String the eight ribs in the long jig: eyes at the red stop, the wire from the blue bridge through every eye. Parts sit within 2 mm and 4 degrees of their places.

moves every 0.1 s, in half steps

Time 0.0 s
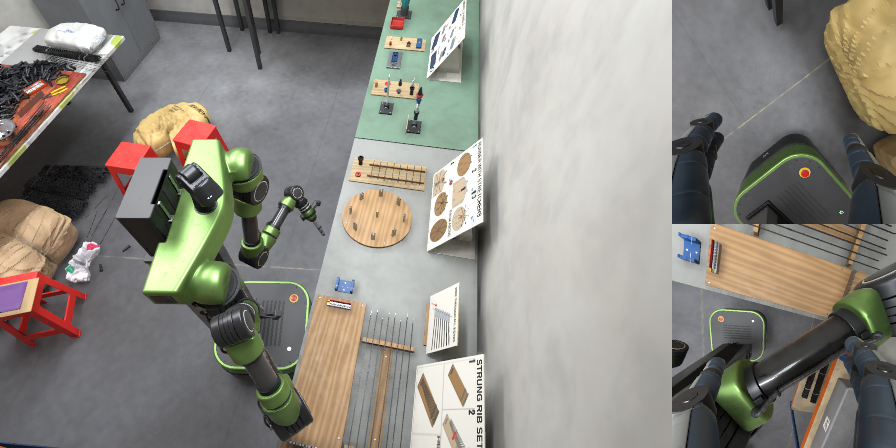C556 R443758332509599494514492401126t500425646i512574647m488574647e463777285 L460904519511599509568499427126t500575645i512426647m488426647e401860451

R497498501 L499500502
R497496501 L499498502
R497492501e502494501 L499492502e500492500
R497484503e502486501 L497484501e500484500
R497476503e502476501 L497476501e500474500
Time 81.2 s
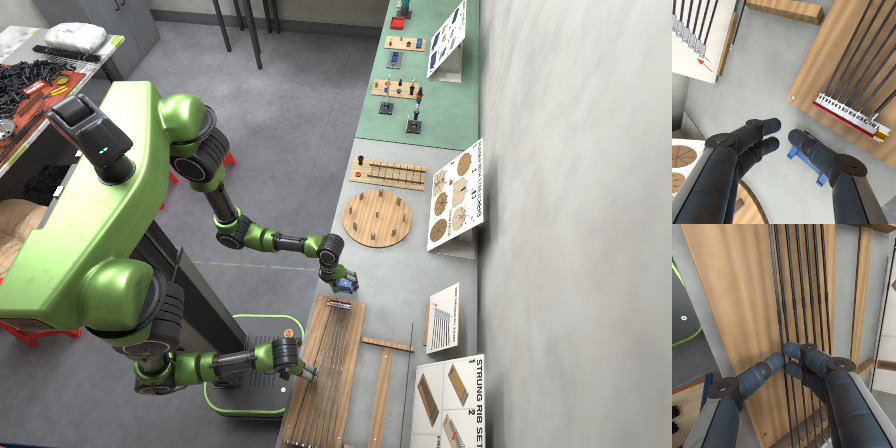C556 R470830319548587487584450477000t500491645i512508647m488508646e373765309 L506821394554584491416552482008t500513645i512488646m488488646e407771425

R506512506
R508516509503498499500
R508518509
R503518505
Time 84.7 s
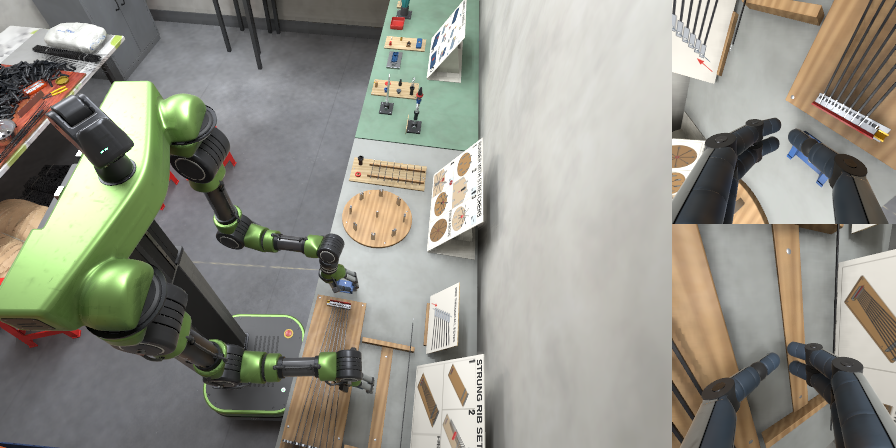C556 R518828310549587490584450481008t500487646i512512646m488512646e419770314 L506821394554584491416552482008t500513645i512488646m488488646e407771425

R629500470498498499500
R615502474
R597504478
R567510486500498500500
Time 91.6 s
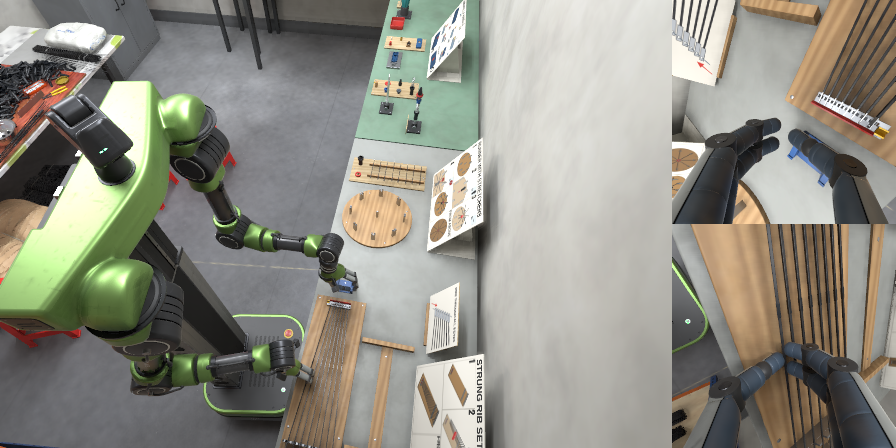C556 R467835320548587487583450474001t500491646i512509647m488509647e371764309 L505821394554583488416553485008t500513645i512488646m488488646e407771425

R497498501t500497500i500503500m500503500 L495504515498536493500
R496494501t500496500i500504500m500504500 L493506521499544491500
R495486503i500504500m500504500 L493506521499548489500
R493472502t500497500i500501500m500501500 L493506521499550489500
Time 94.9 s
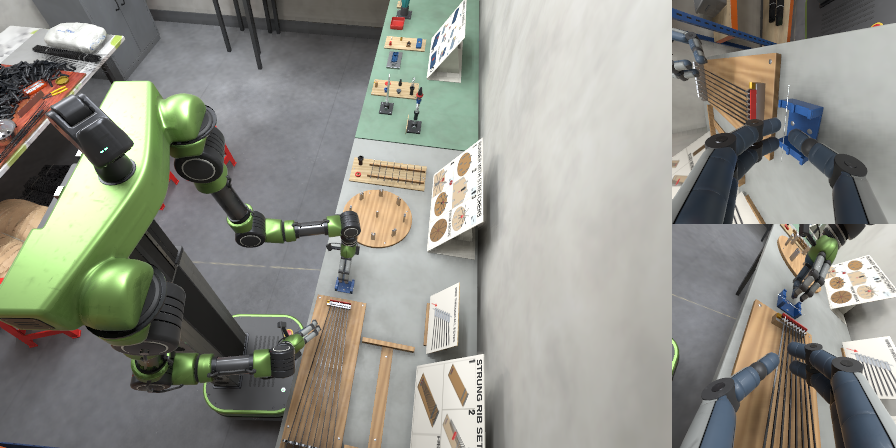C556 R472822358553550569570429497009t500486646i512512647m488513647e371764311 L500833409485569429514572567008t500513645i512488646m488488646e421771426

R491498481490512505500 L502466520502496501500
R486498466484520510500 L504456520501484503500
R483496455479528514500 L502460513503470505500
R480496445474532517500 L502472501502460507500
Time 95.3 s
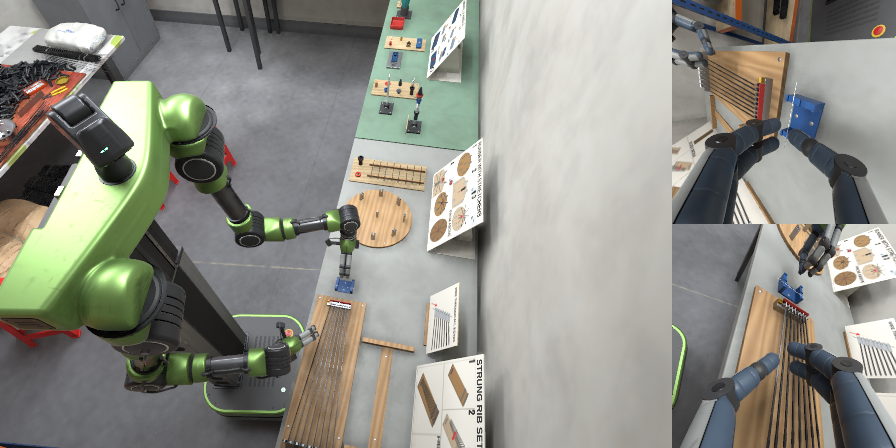C556 R470822353557559557574433495009t500486646i512512647m488513647e368763310 L501827411491570429506572569008t500513645i512488646m488488646e420771426

R479496441472536516500 L501482492501454509500
R480496439470536516500 L500490485501452509500
R481496441470536516500 L502492482501450509500
R481496441472534516500 L502494482501450509500
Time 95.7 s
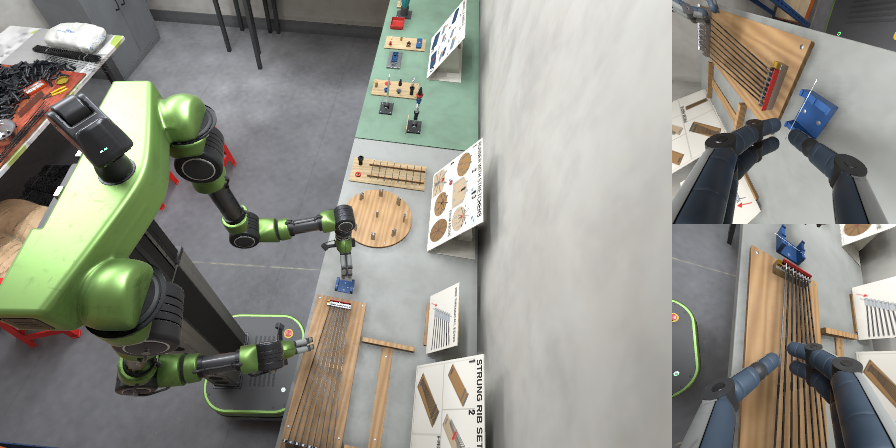C556 R467822342560572535579439490009t500486646i512512647m488513647e363761308 L502825409507570429483571569008t500513645i512488646m488488646e416771426

R481498441472536516500 L500494481501450509500
R481498441472536516500 L502494482501450509500
R481498441469536518500 L500494481501450509500
R481498441469534518500 L502494482501450511500
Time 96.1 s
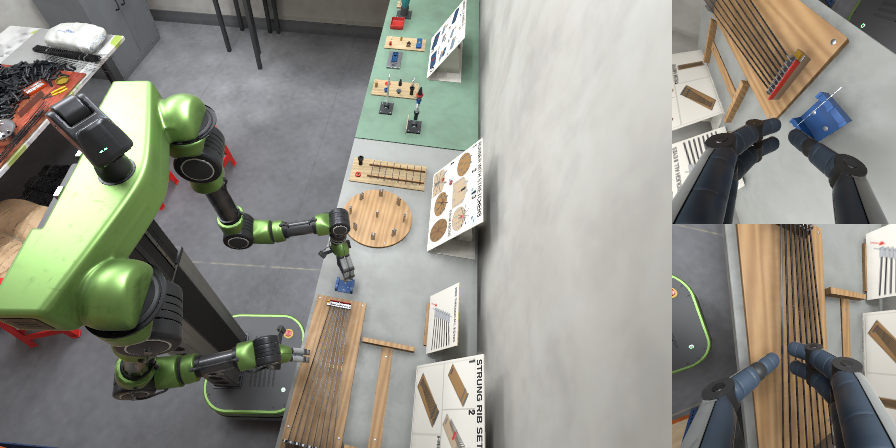C556 R464822332557582510582445484009t500486646i512512647m488513647e363760305 L502824406523572435461569561008t500513645i512488646m488488646e411771425

R483500442472534516500 L502494482501450509500
R490508446474532515500 L502494482501450509500
R499518451477528512500 L500494481501450509500
R507526464484518510500 L502494482501450509500
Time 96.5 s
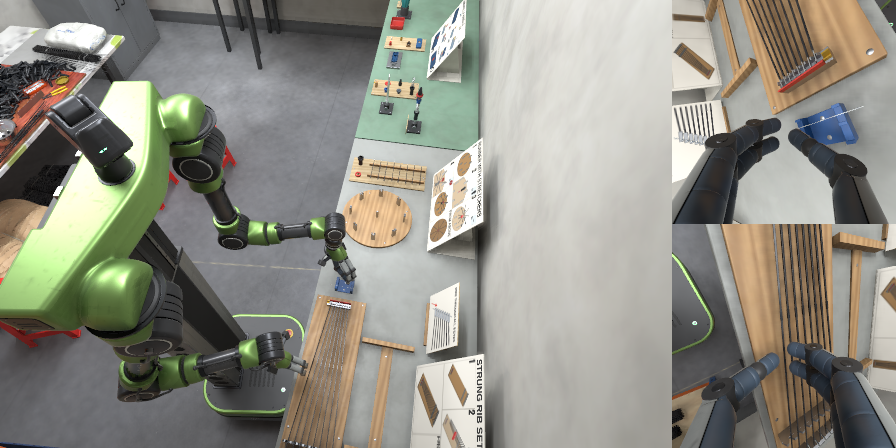C556 R462824323550586489583449477009t500486646i512512647m488513647e365761304 L503823403537574444441565548008t500513645i512488646m488488646e407771425

R509528478492510506500 L502494482501450509500
R507520492 L502494480501450509500
L502494480501450509500
R500504500 L502494480501450511500
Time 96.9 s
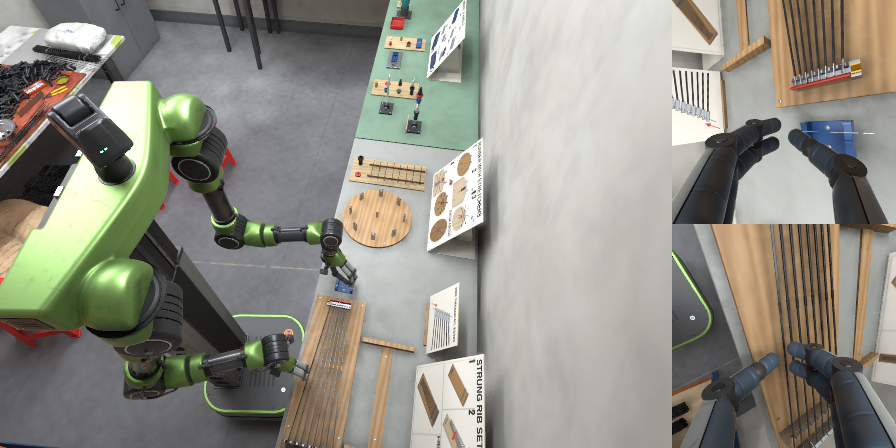C556 R464827321548587486583450475009t500486646i512512647m488513647e368763306 L504822400547577457427561530008t500513645i512488646m488488646e405771425

L502494480501450511500
R500500500 L502494480501450509500
L502494480501450509500
L502494480501450509500
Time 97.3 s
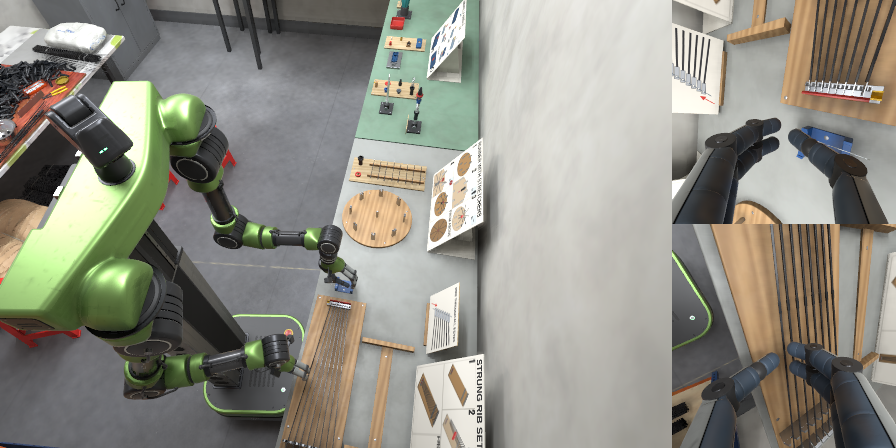C556 R464827321548587486583450475009t500486646i512512647m488513647e368763306 L505822397553580473418557508008t500513645i512488646m488488646e405771426

L504494482501450509500
L504494482499454508500
L503494484500460506500
L502496488501472504500
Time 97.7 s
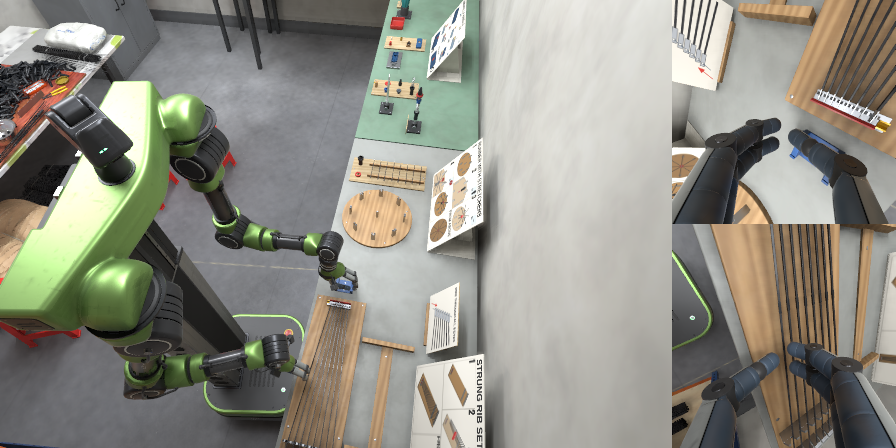C556 R464827321548587486583450475009t500486646i512512647m488513647e368763306 L505821395555583487416553487008t500513645i512488646m488488646e406771426

L501498492501482504500
L499498497499490502500
hold
hold
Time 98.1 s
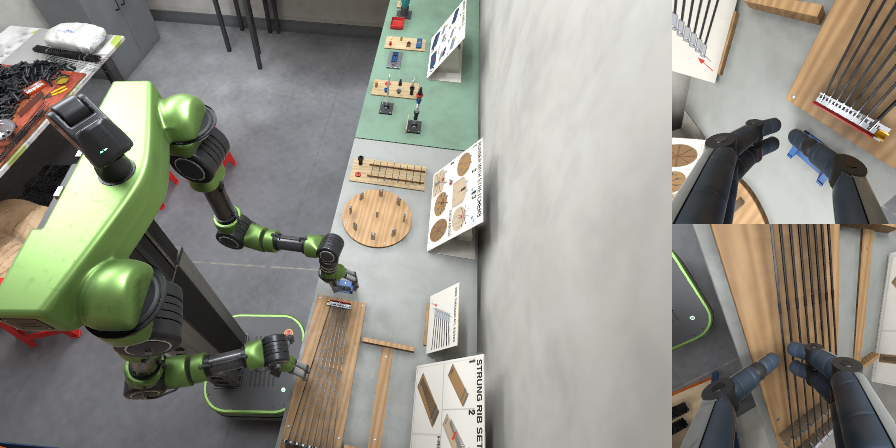C556 R464827321548587486583450475009t500486646i512512647m488513647e368763306 L506821394554583491417552481008t500513645i512488646m488488646e407771425

hold
R501508498499500497500
R505518497
R510528495499500496500
R516532495
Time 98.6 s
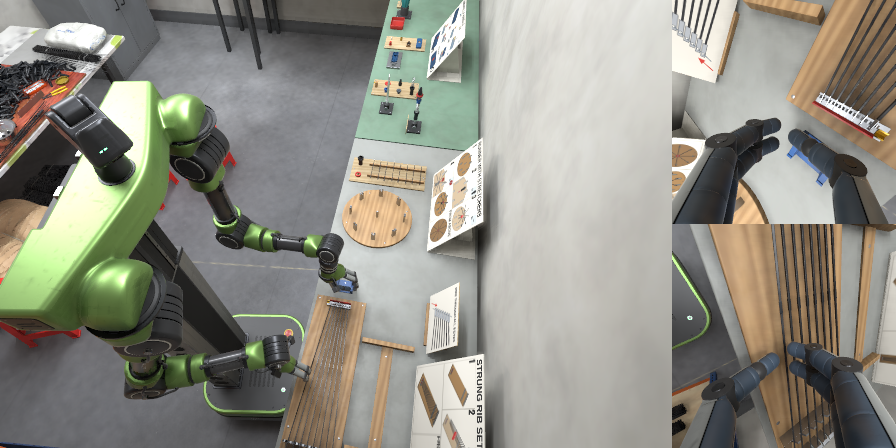C556 R465830320549586486583449476009t500486646i512512647m488513647e368763306 L506821394554583491417552481008t500513645i512488646m488488646e407771425

R514530494
R513522498
R507512498
hold
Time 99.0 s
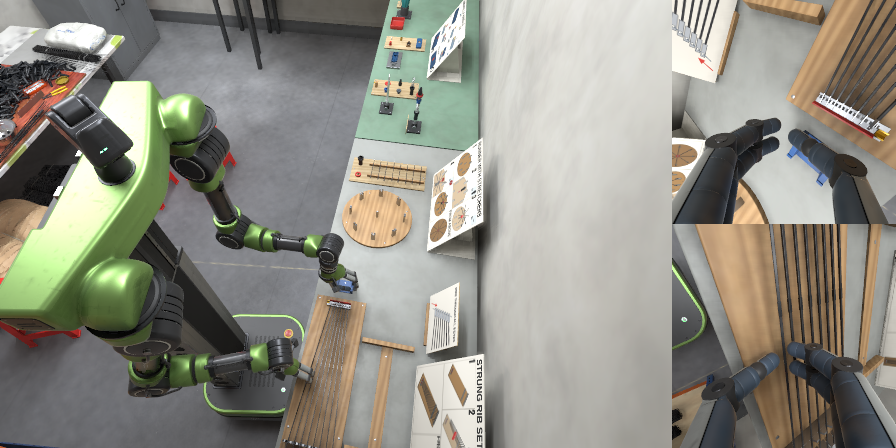C556 R467834320550586486582448476009t500486646i512512647m488513647e370764308 L506821394554583491417552481008t500513645i512488646m488488646e407771425

R498502499
hold
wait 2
Rt500505500i500496500m500495500
Rt500506500i500495500
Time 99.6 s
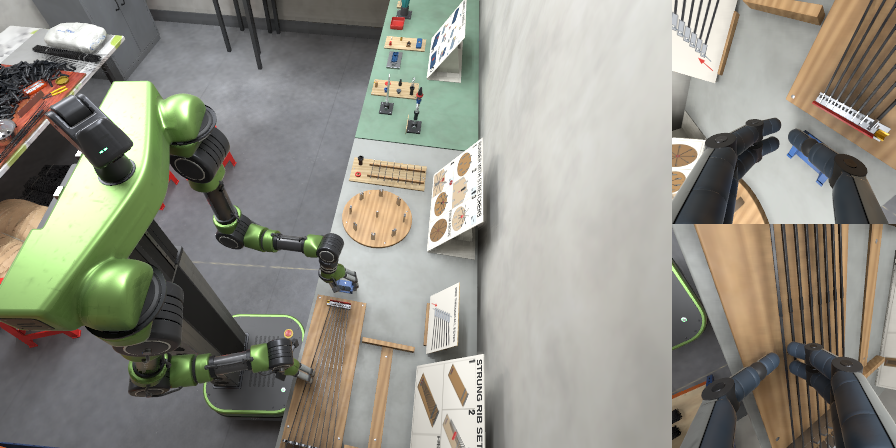C556 R467834320550586486582448476008t500487646i512512647m488512647e370764308 L506821394554583491417552481008t500513645i512488646m488488646e407771425

Rt500506500i500495500m500494500
Rt500505500i500495500m500494500
Rt500503498i500498499m500498499
Rt500505497i500497498m500496498
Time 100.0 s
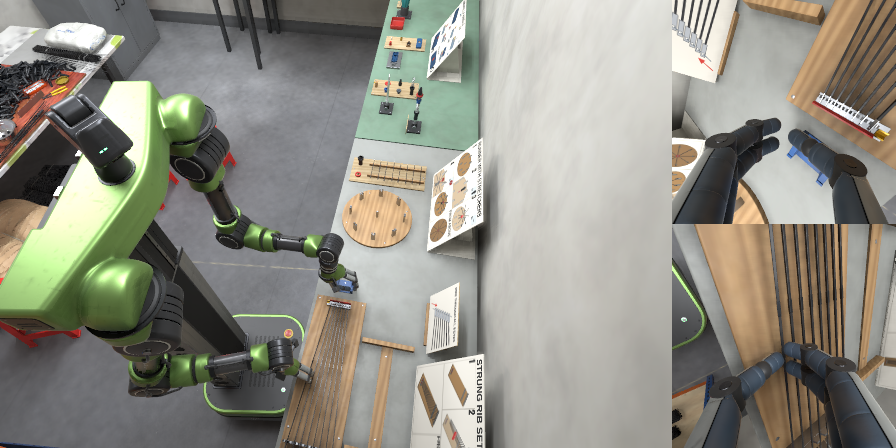C556 R467834320550586486582448476000t500491646i512508647m488508648e370764308 L506821394554583491417552481008t500513645i512488646m488488646e407771425

hold
Rt500506498i500495498m500495498
hold
hold
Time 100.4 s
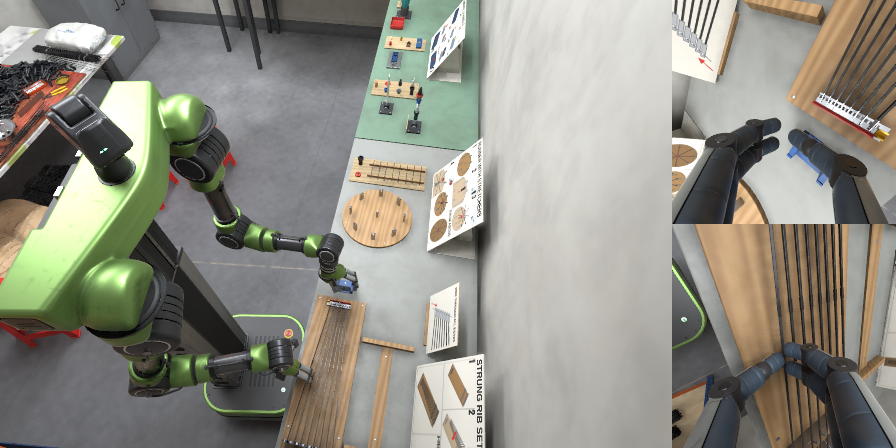C556 R467834320549586486582448476000t500492646i512508647m488508647e370764308 L506821394554583491417552481008t500513645i512488646m488488646e407771425

R499490502499500502500
R499482502501500504500
R499478502502500507500
R500482500503500511500
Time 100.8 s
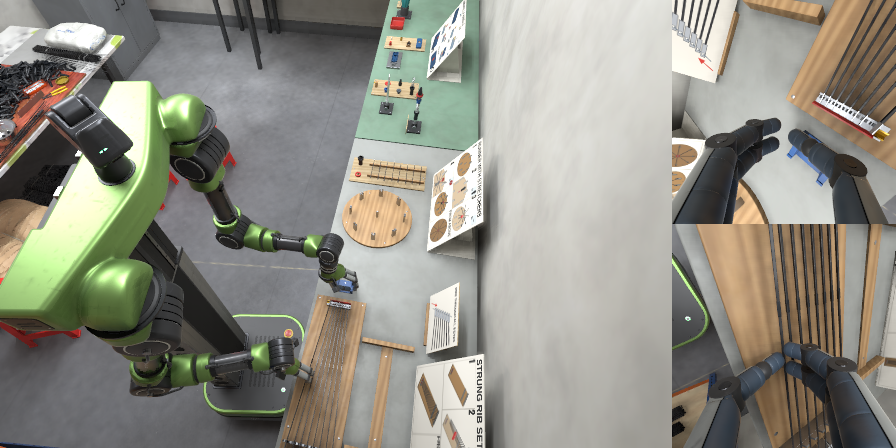C556 R467832320547587486583451475000t500492646i512508647m488508647e371764308 L506821394554583491417552481008t500513645i512488646m488488646e407771425

R500486500503500511500
R502490501503500511500
hold
R499496502
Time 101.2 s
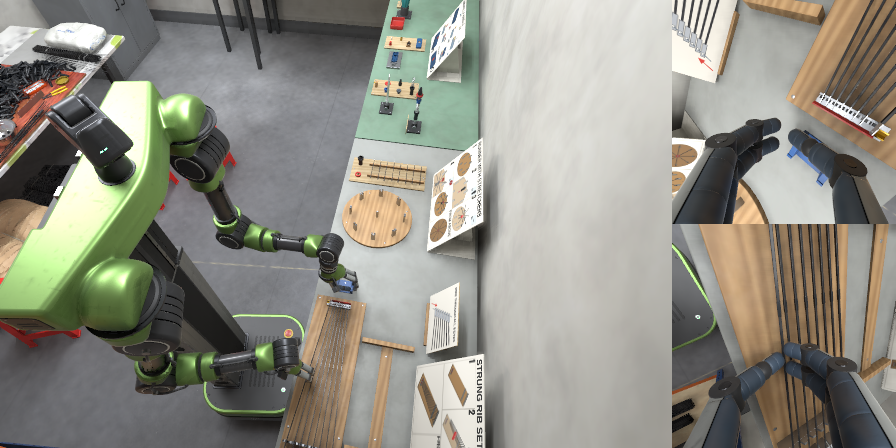C556 R467831320542590487586456475000t500492646i512508647m488508647e374765309 L506821394554583491417552481008t500513645i512488646m488488646e407771425

hold
hold
R498498499
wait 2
R501508498
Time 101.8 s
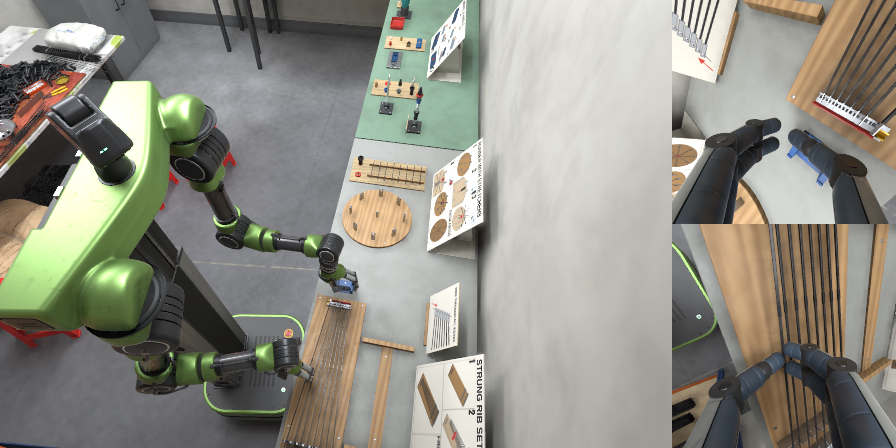C556 R467830320542590487586456475000t500492646i512508647m488508647e374765310 L506821394554583491417552481008t500513645i512488646m488488646e407771425

R501518496
R501524498
R501522498
R500514500
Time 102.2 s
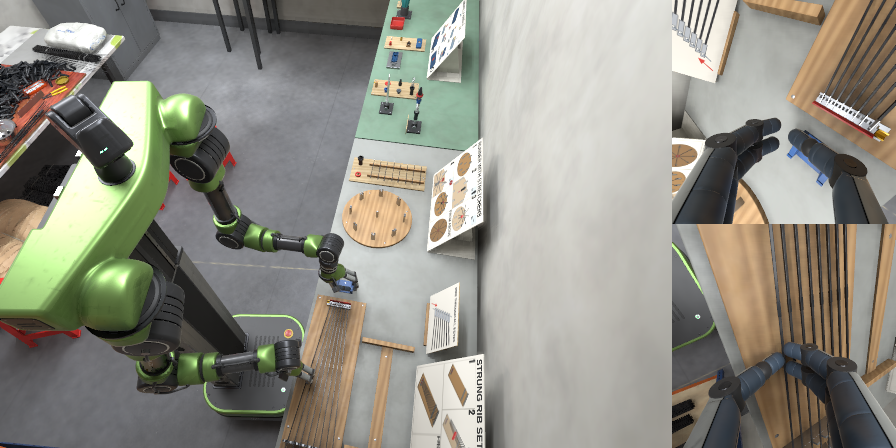C556 R468834319542590487586456475000t500492646i512508647m488508647e374766310 L506821394554583491417552481008t500513645i512488646m488488646e407771425

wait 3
R497500501
hold
hold
R497500501
hold
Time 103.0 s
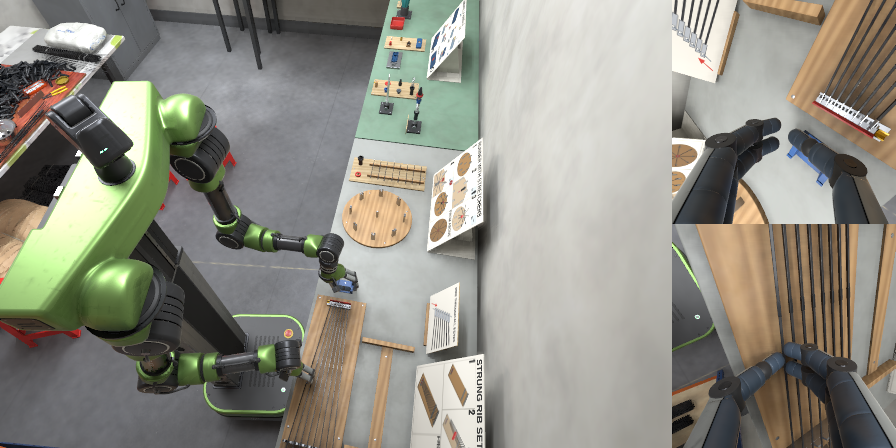C556 R468835320542590487586456475000t500492646i512508647m488508647e375766310 L506821394554583491417552481008t500513645i512488646m488488646e407771425

hold
Rt500503499i500498499m500497499
Rt500501500i500499500m500500501
Rt500498500i500502500m500502500
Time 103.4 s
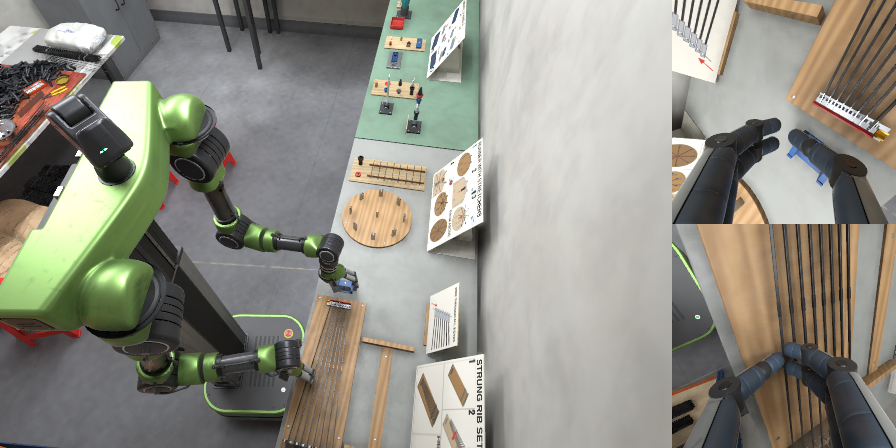C556 R467835320542590487586456475000t500491646i512508647m488508647e375766310 L506821394554583491417552481008t500513645i512488646m488488646e407771425

Rt500497500i500503500m500503500
Rt500496499i500504499m500504499
Rt500496500i500504500m500504500
Rt500497500m500504500
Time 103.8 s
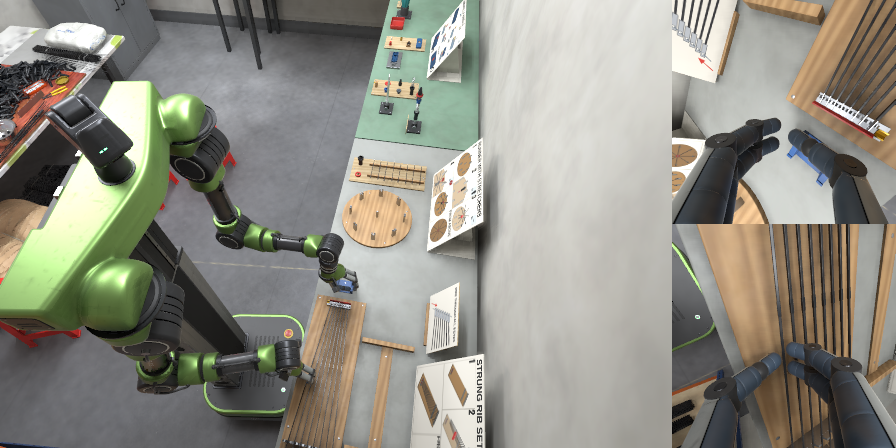C556 R467835320542590487586456475007t500488646i512512646m488511647e375766310 L506821394554583491417552481008t500513645i512488646m488488646e407771425

hold
Ri500503501m500503501
R497498501m500503501
R497496501m500503501
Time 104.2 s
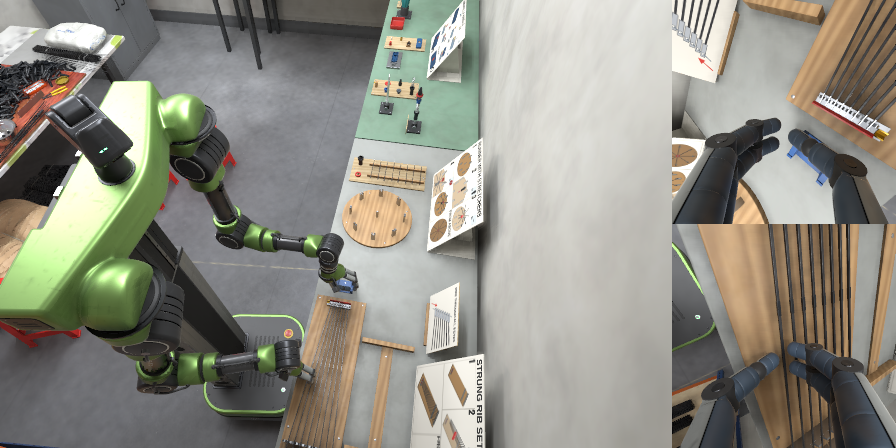C556 R467834320542590487586456475009t500486646i512513646m488513647e374766310 L505821394554583491417552481008t500513645i512488646m488488646e407771425

R497490501i500503501m500503501
R496480501m500503500
R494466500i500500499m500501500
R493456502i500498499m500498499
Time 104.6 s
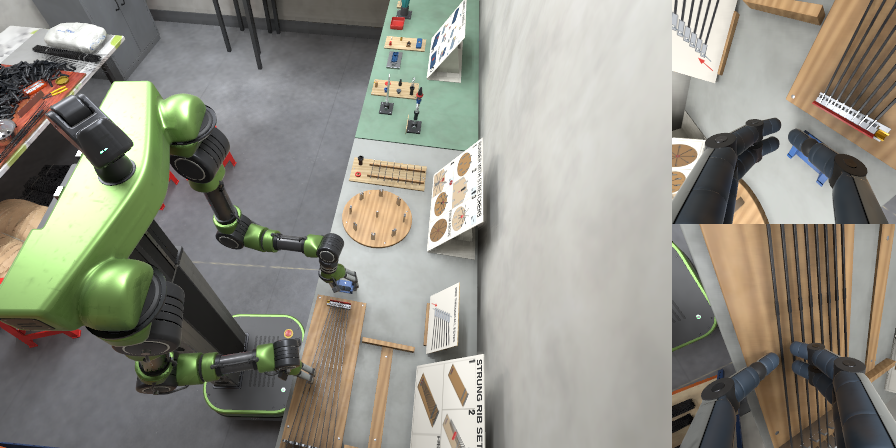C556 R467832320542590487586456475012t500486646i512515647m488516647e374765310 L506821394554583491417552481008t500513645i512488646m488488646e407771425

R492452504
R492460504
hold
R496488501t500500499m500499500
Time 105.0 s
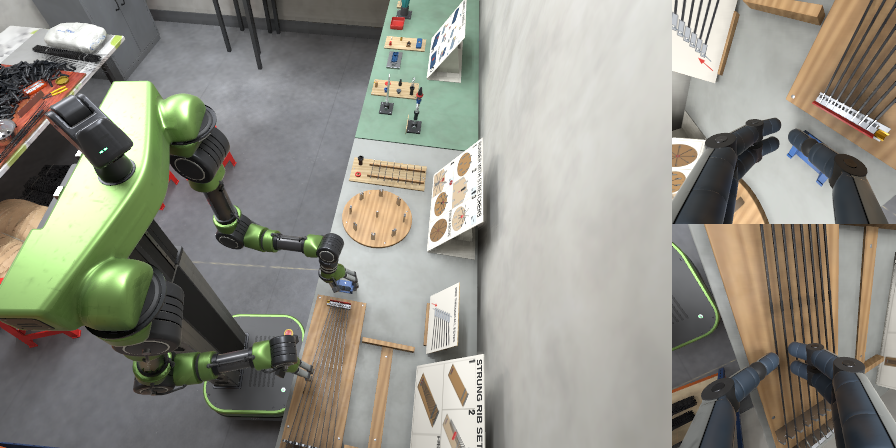C556 R466825320542590488586456475010t500486646i512513646m488514647e373765309 L506821394554583491417552481008t500513645i512488646m488488646e407771425

hold
R498498499
hold
R499500502
R502498513505496497500 L497500501501506498500
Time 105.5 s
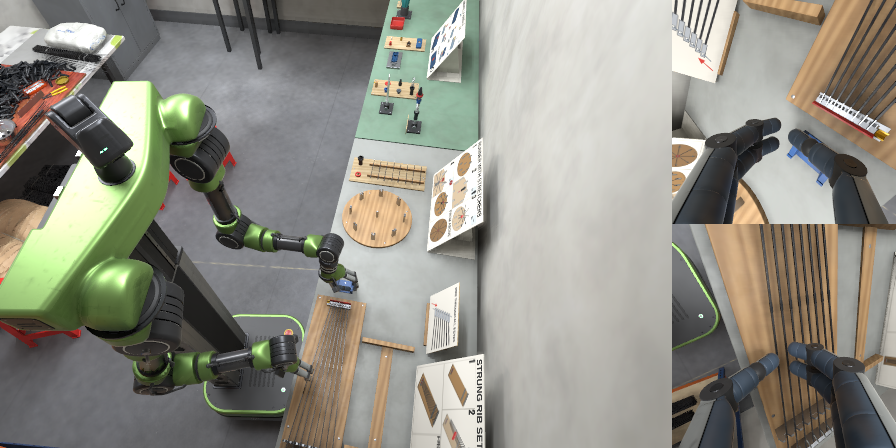C556 R466825320542590487586456475010t500486645i512513646m488513647e373765309 L506821394554583491417552482008t500513645i512488646m488488646e407771425

R507498532508492494500 L498502506501514498500
R513496559516482490500 L496504511499526496500
R518496581521476486500 L495506517498538493500
R522494591527470481500 L494506519499544491500
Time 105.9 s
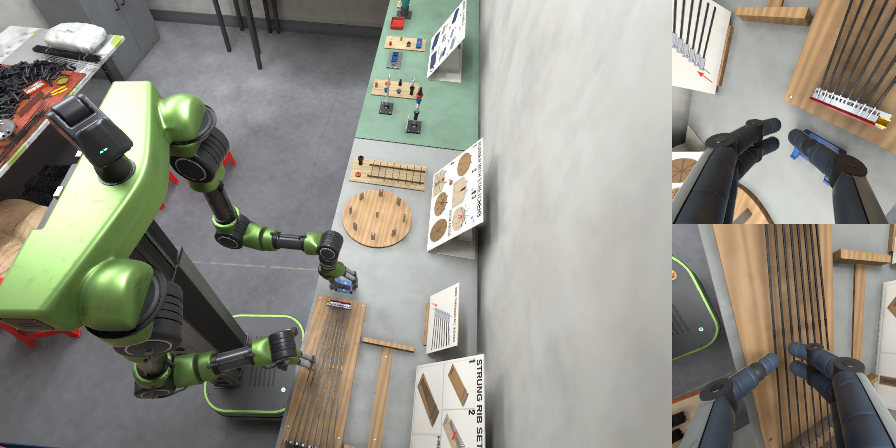C556 R469824330548588500586453479010t500486645i512513646m488513647e373765307 L505821396554582482416554494008t500513645i512488646m488488646e406771426

R520494590529466480500 L493506521499548491500
R513494578530466478500 L493506521499550491500
R509496566530464478500 L493506521499550491500
R504496554530466478500 L494506519499550489500
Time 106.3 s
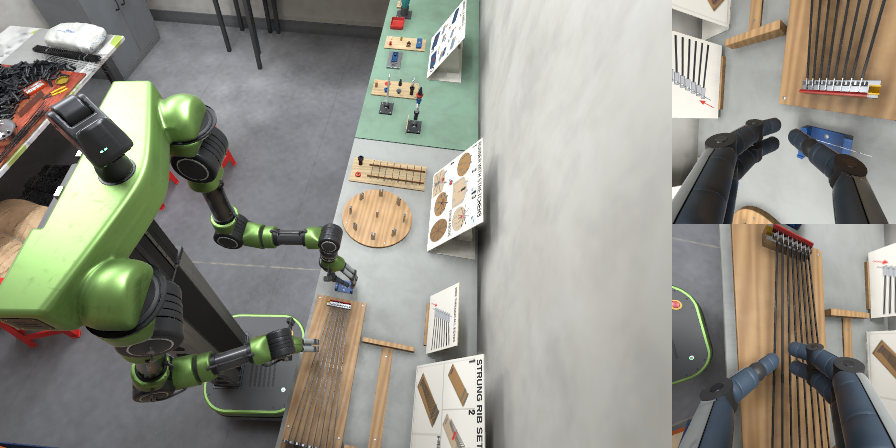C556 R471824343555580523583446487010t500486645i512513646m488513647e373765305 L504822399551579466421559517008t500513645i512488646m488488646e405771425

R502498547529466480500 L496506520499550489500
R499498542529466480500 L496506520499550491500
R498498539529466480500 L496506520499550491500
R499498537530466478500 L496506520499548491500
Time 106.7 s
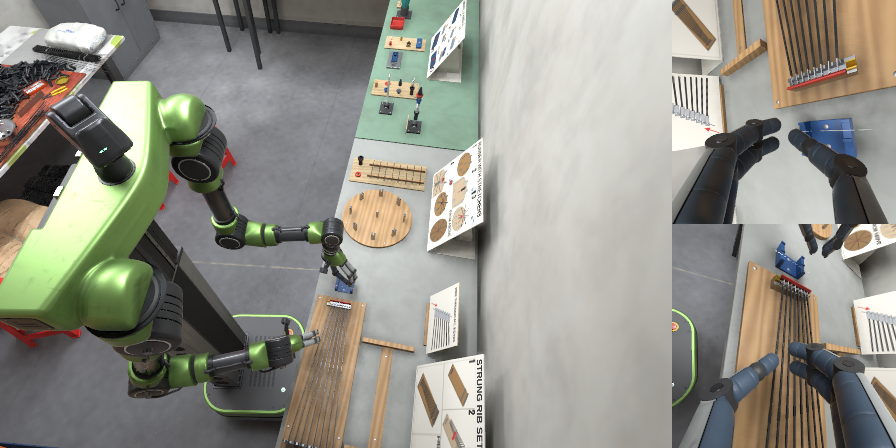C556 R472823351557567547578438493010t500486645i512513646m488513647e370764307 L504824402543576451432563537008t500513645i512488646m488488646e405771425

R499498535528468479500 L496508520499548491500
R500498534525470481500 L496506520499548491500
R499498529522474484500 L496506520499550491500
R500498521516480488500 L496506520499550489500
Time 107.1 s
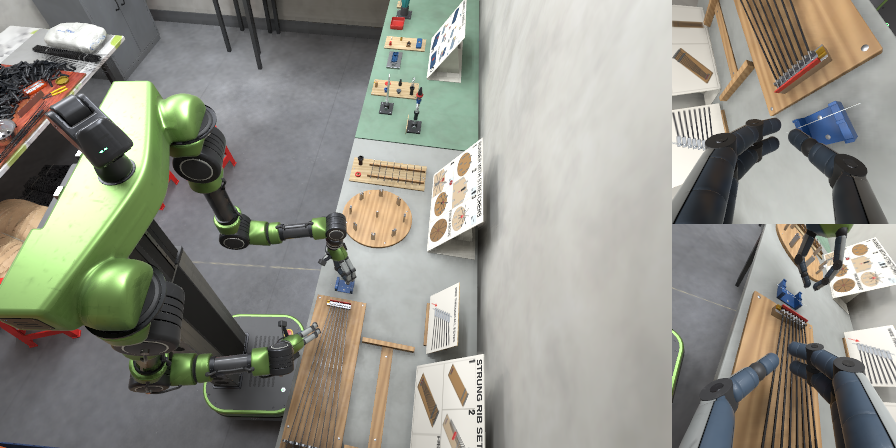C556 R472822357554554565572431497010t500486645i512513646m488513647e370764310 L503825405532573440448567553008t500513645i512488646m488488646e408771425

R498500514511488493500 L496506520499550489500
R499500508506494495500 L496506520499550489500
R499500504 L496506520499550491500
L496506518499550491500
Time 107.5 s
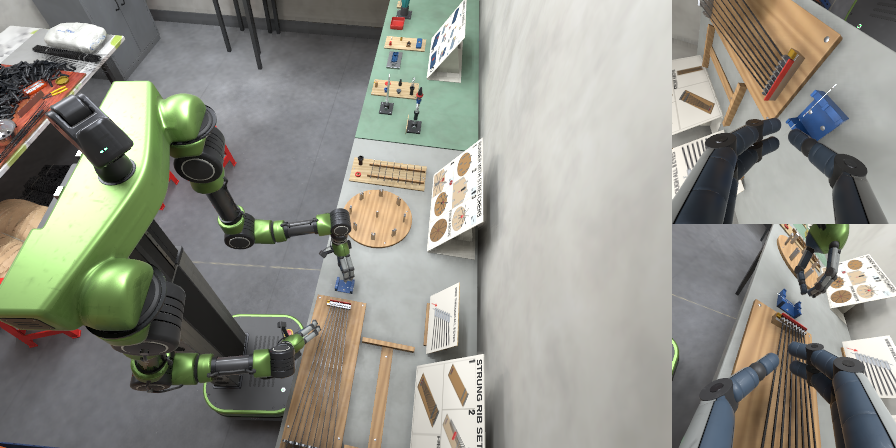C556 R472822358553550569570429497010t500486645i512513646m488513647e371764311 L502826408517571432469570565008t500513645i512488646m488488646e412771425

L496506518499550491500
L496506518499550491500
L496506518499548491500
L496506518499548491500
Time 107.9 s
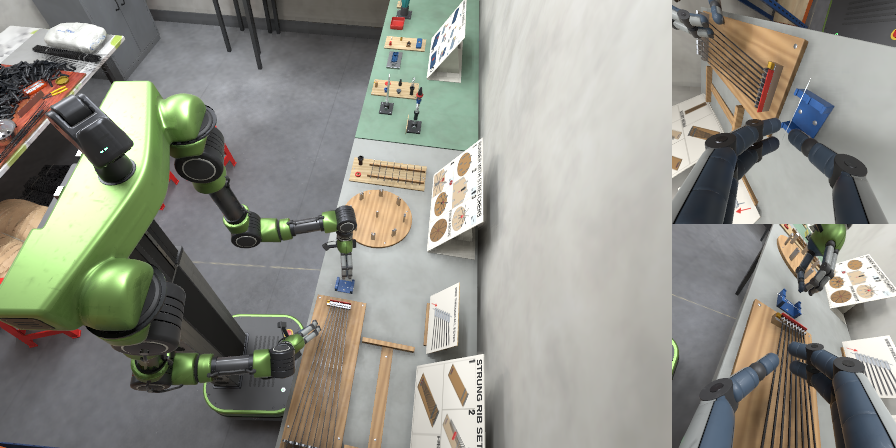C556 R472822358553550569570429497010t500486645i512513646m488513647e371764311 L502827410501570428492571569008t500513645i512488646m488488646e417771426

L496508513499548491500
L494514505499542491500
L492522491498534493500
L493526483500522494500
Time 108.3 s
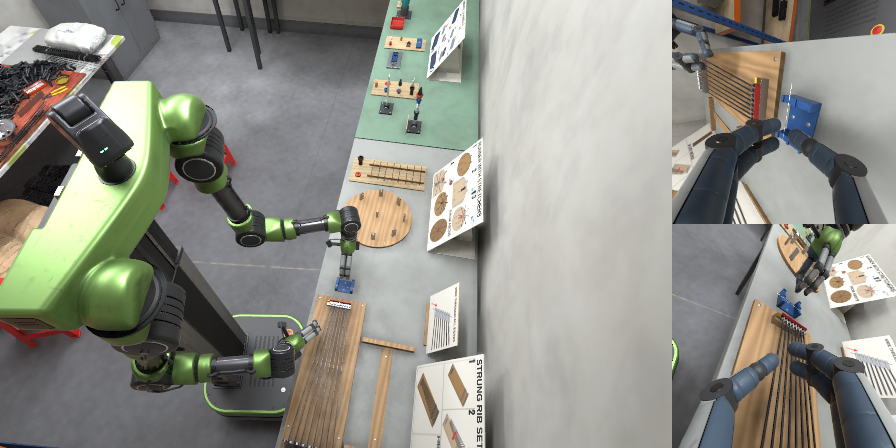C556 R472822358553550569570429497010t500486645i512513646m488513647e371764311 L501830411487569429511572568008t500513645i512488646m488488646e421771427

L492524479
L494516486501506498500
hold
hold
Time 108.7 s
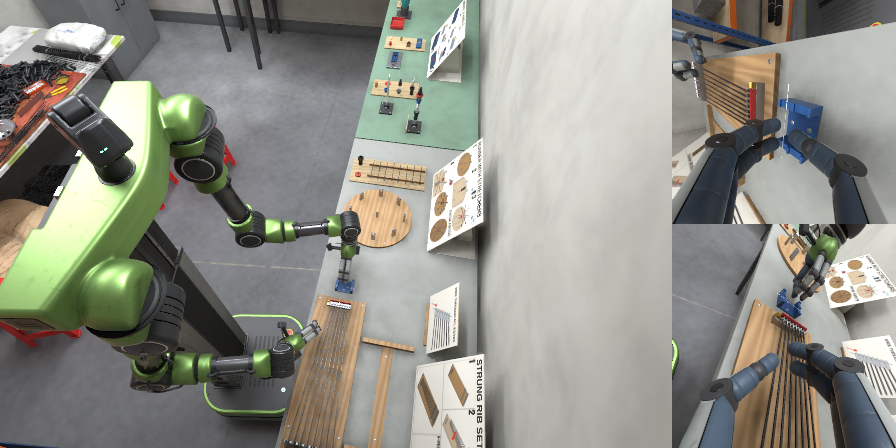C556 R472822358553550569570429497010t500486645i512513646m488513647e371764311 L500833409485569430515572568008t500513645i512488646m488488646e421771426

hold
L496506492
L494514486
L491520481
L492520479
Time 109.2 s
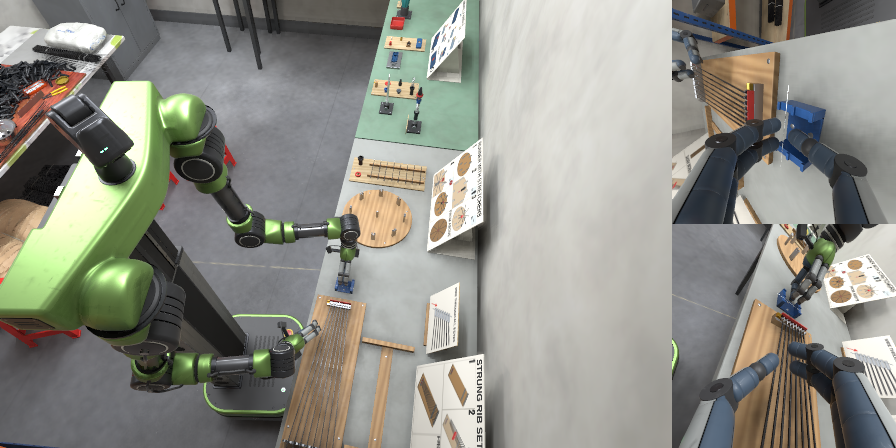C556 R472822358553550569570429497010t500486645i512513646m488513647e371764311 L499835407485569430514572568008t500513645i512488646m488488646e421771426

L493518481
L494514486
L495508490
L497504495
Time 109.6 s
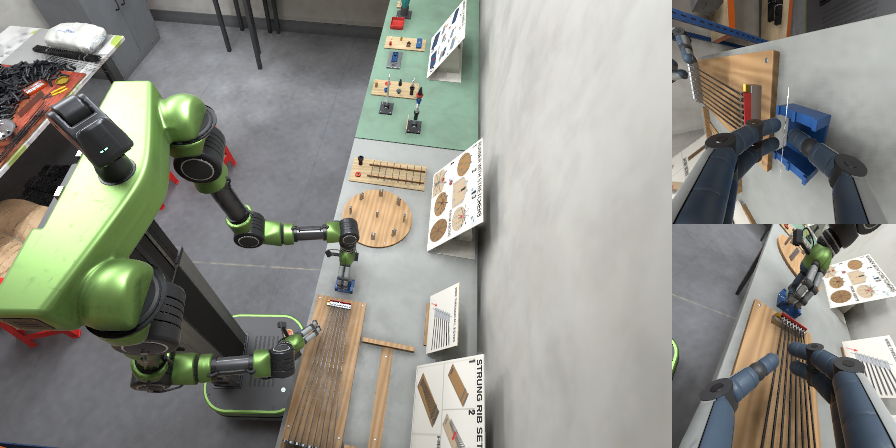C556 R472822358553550569570429497010t500486645i512513646m488513647e371764311 L499837404485569430515572568008t500513645i512488646m488488646e420771426

hold
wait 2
Lt500496500i500504500m500504500
Lt500495500
Li500505500m500505500
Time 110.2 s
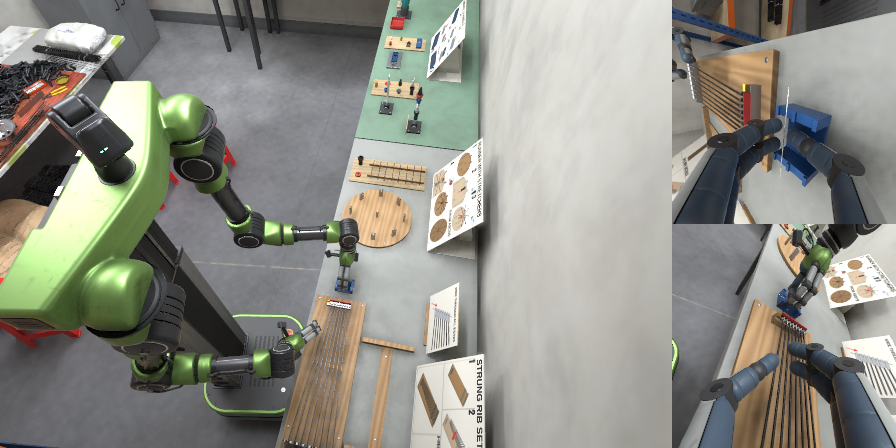C556 R472822358553550569570429497010t500486645i512513646m488513647e371764311 L499837404485569430515572568003t500511645i512490646m488490646e420771426

Lt500495500i500505500m500505500
Lt500499500i500501500m500501500
Lt500499499
hold
Lt500498499i500502499m500502499
hold
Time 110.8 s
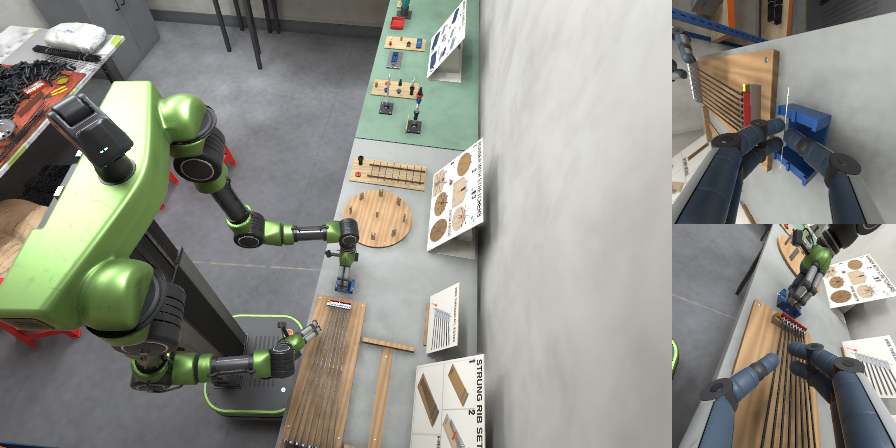C556 R472822358553550569570429497010t500486645i512513646m488513647e371764311 L499837404485569430515572568000t500508645i512492647m488492647e420771426

hold
L498484499
L494468498
L482456492
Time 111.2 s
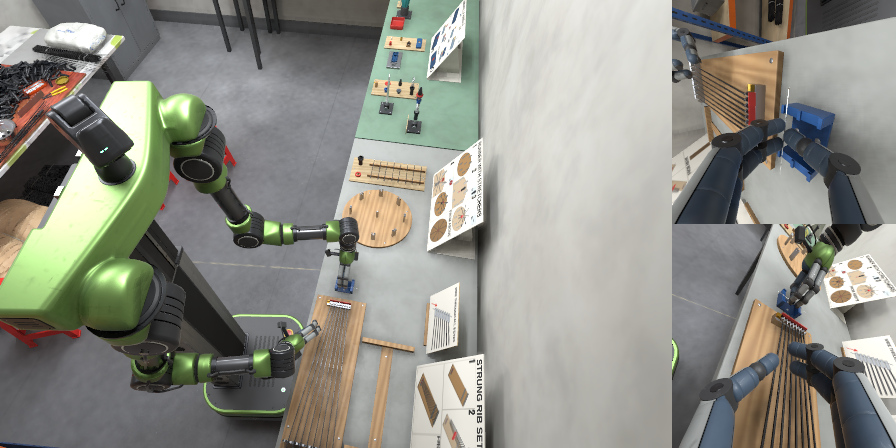C556 R472822358553550569570429497010t500486645i512513646m488513647e371764311 L499835404485569430515572568000t500508645i512493646m488493646e420771426

L464454482
L436466469
L417482459
L402496452
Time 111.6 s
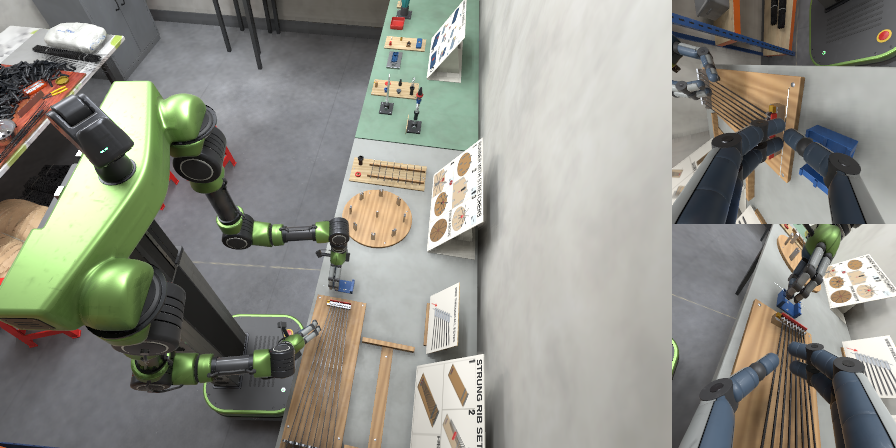C556 R472822358553550569570429497010t500486645i512513646m488513647e371764311 L489830399485570430515572568000t500508645i512493646m488493646e410771425

L398502451
L405506455
L416510461
L441514473
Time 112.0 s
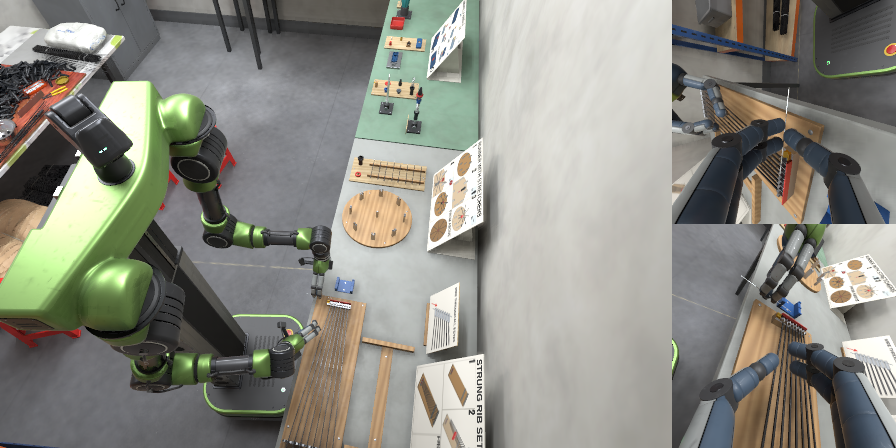C556 R472822358553550569570429497010t500486645i512513646m488513647e371764311 L474831392485570430515572568000t500508645i512493646m488493646e395770426

L465518485
L485516493
hold
hold
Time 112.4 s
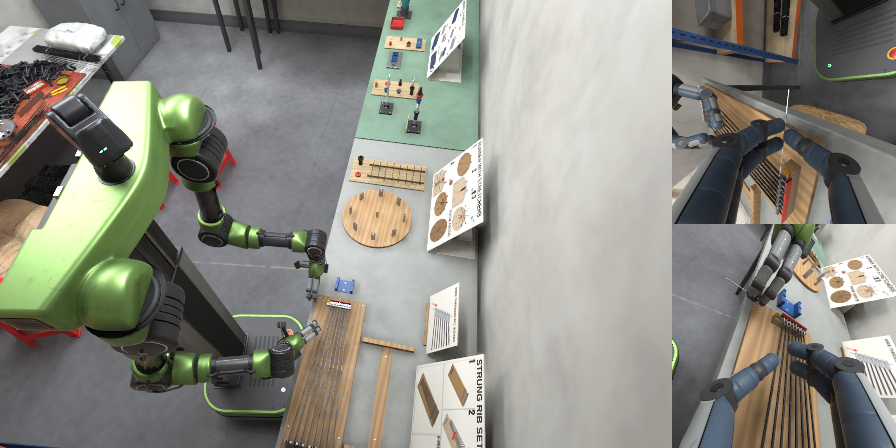C556 R472822358553550569570429497010t500486645i512513646m488513647e371764311 L471833391485569430515572568000t500508645i512493646m488493646e392770427

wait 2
L499504502
L501508503
L501510503
L501510503
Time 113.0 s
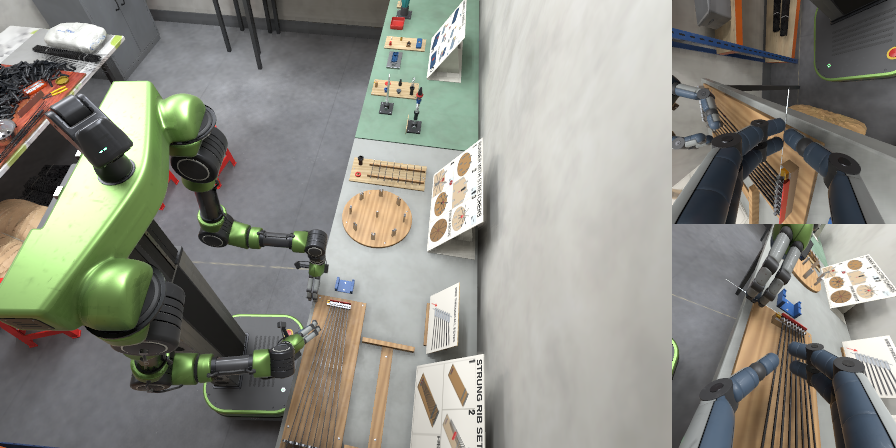C556 R472822358553550569570429497010t500486645i512513646m488513647e371764311 L471834391485569430515572568000t500508645i512493646m488493646e392770427

L502510501
L504508499
L506504500
L506502500
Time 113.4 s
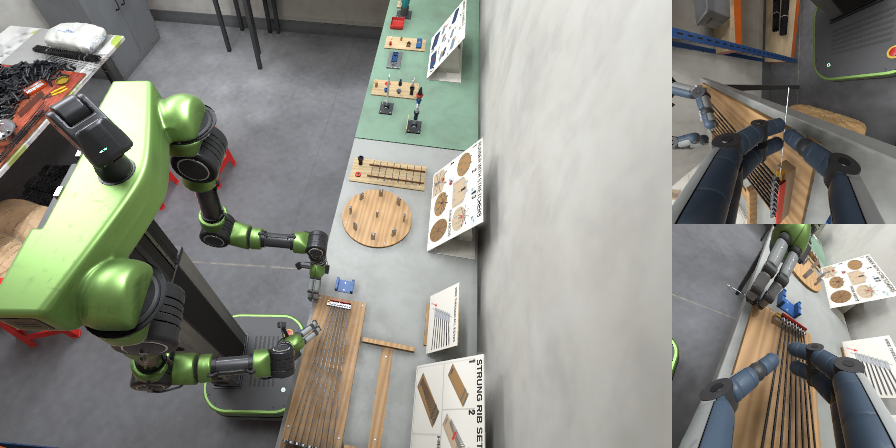C556 R472822358553550569570429497010t500486645i512513646m488513647e371764311 L472836391485569430515572568000t500508645i512493646m488493646e393770426

L504500499
hold
hold
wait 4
L500498500499500502500
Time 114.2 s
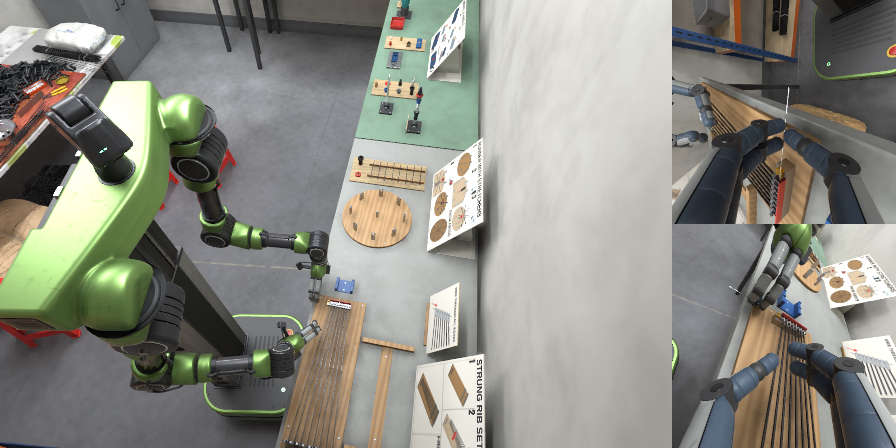C556 R472822358553550569570429497010t500486645i512513646m488513647e371764311 L472836391485569430515572568000t500508645i512493646m488493646e394770426

hold
L502498501
L502498501501500503500
L502498501501502503500
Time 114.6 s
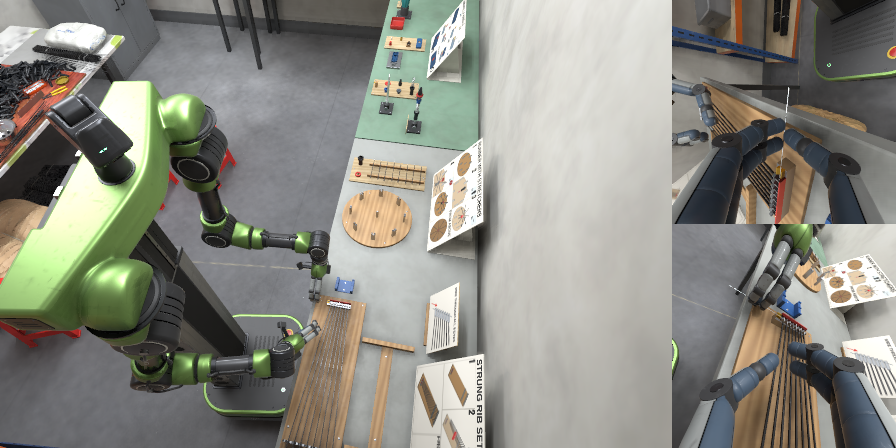C556 R472822358553550569570429497010t500486645i512513646m488513647e371764311 L473836391484569429514572568000t500508645i512493646m488493646e394770426

hold
hold
L500498500
L504498499
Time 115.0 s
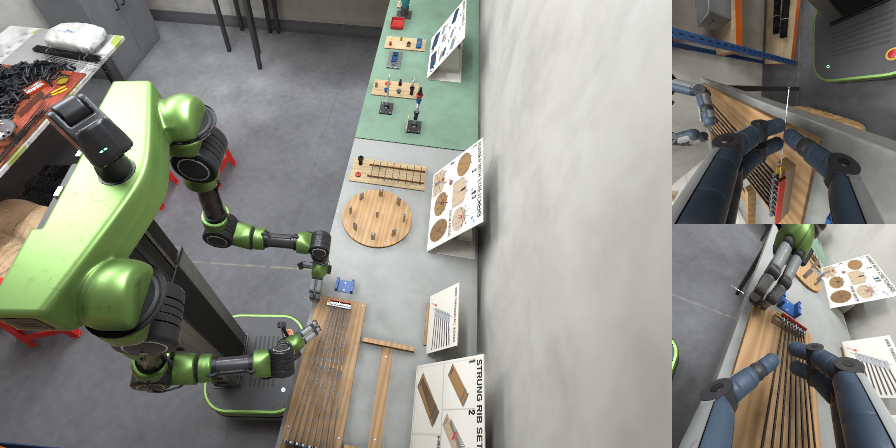C556 R472822358553550569570429497010t500486645i512513646m488513647e371764311 L473835391483569430514572568000t500508645i512493646m488493646e395770426

L509498499
L513500498
L516500497
L516500497
